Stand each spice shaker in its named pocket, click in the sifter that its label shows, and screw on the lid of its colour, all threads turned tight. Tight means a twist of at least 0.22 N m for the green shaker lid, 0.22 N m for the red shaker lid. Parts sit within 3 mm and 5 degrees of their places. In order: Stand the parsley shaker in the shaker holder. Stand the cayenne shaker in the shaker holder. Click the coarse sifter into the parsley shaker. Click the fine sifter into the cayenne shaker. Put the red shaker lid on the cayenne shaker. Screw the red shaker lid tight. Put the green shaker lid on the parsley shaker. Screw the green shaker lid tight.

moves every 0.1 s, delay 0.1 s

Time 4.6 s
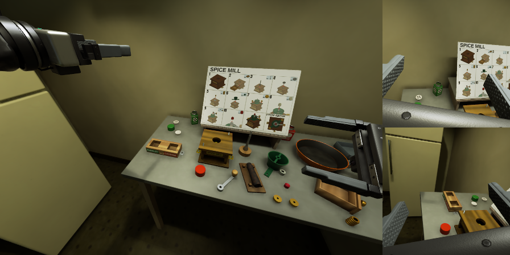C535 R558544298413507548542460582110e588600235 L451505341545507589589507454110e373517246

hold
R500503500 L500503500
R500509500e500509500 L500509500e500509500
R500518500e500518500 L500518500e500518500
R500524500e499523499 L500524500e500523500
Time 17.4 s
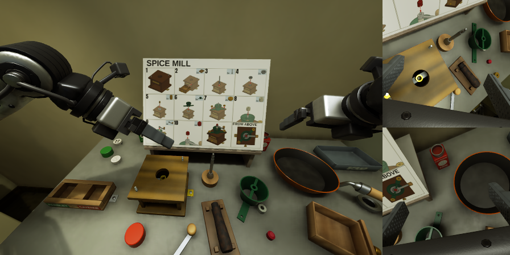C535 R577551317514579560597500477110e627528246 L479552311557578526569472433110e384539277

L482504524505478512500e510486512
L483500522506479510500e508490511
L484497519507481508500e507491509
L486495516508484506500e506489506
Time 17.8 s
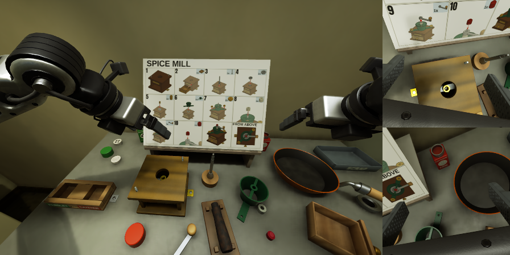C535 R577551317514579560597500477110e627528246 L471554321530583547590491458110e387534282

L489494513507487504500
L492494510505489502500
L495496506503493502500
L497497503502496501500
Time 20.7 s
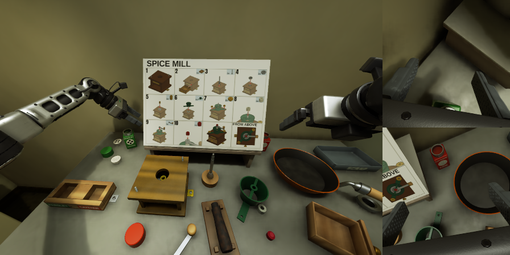C535 R577551317514579560597500477110e627528246 L439580377558577525539500408074e397544291

L474504478500498500500
L479512483500498500500
L489515490
L496510496
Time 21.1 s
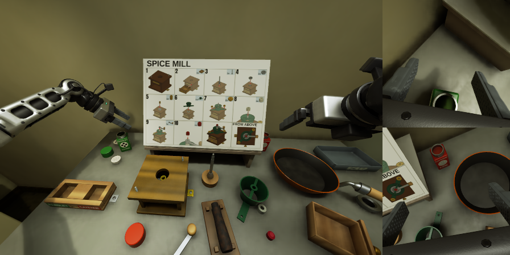C535 R577551317514579560597500477110e627528246 L429580369557577527542501409074e389544283

hold
hold
hold
L492501495500501500500
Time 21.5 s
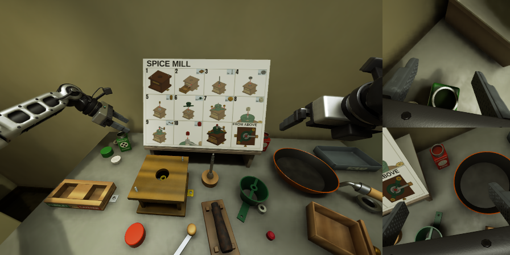C535 R577551317514579560597500477110e627528246 L428583368558577527542501409074e388545281

L485503491500502500483
L484510490500502500500
L490516492500502500500
L497519497
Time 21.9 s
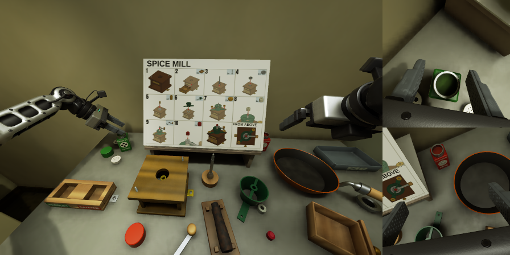C535 R577551317514579560597500477110e627528246 L423586364558577526540501408057e386545279

L503519501
L506518502
L504515502
L502513501
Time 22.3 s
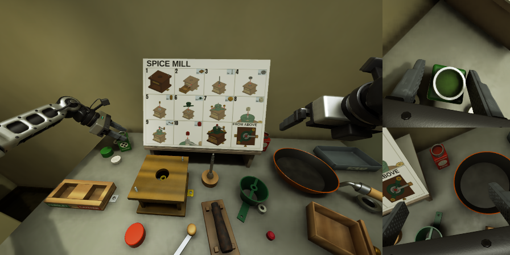C535 R577551317514579560597500477110e627528246 L424593364558577526539501408057e386548278

L502511501
L501507501
hold
L500500500
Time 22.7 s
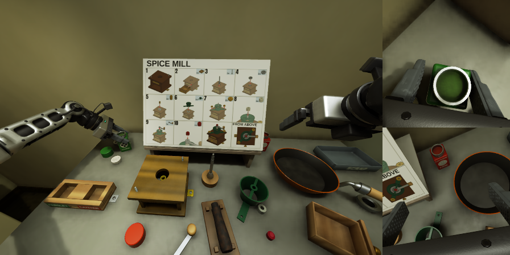C535 R577551317514579560597500477110e627528246 L425597365558577526539501408057e387550279

L500500500500500500484
hold
hold
hold
hold
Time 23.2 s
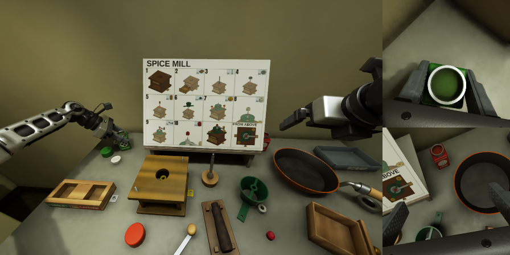C535 R577551317514579560597500477110e627528246 L425597365558577526539501408046e387550279

hold
L500500500500500500494
hold
hold
L500500500500500500528
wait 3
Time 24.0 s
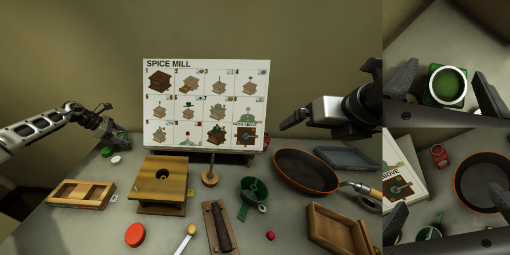C535 R577551317514579560597500477110e627528246 L425597365558577526539501408074e387550279

L499494499
L496484498
L493474497
L492466496
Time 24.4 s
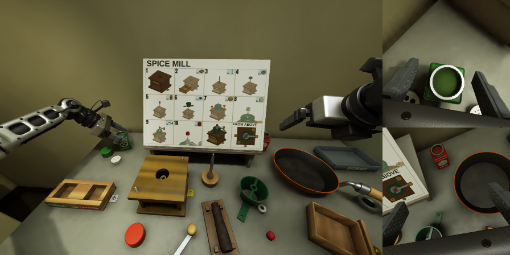C535 R577551317514579560597500477110e627528246 L423593364558577526539501408074e386549278

L492467496
L494474497
L497484499
L498493500
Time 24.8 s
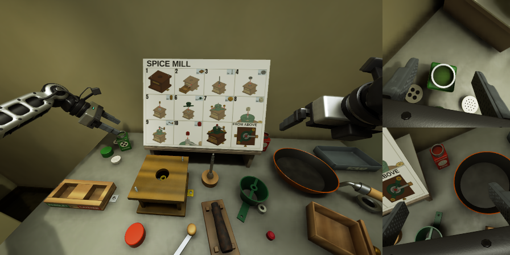C535 R577551317514579560597500477110e627528246 L420580363558577526539501408074e384544277

hold
hold
hold
L503510501500500500483
L505520502
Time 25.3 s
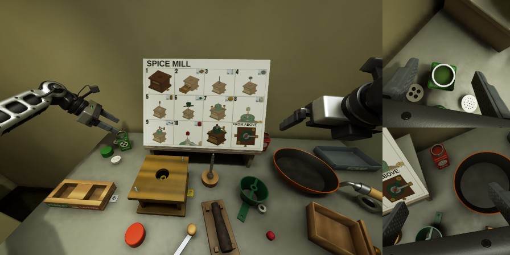C535 R577551317514579560597500477110e627528246 L420579363558577526539501408074e384544277

L506527502499499500500
L506529503
L506527503500499500500
L505523502
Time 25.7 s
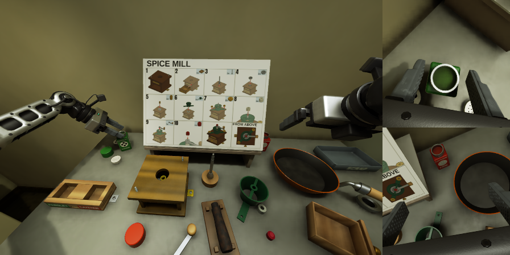C535 R577551317514579560597500477110e627528246 L423590364558577525540500408057e386547278

L503518501e502503501
L502515501
L502513501
L502513500
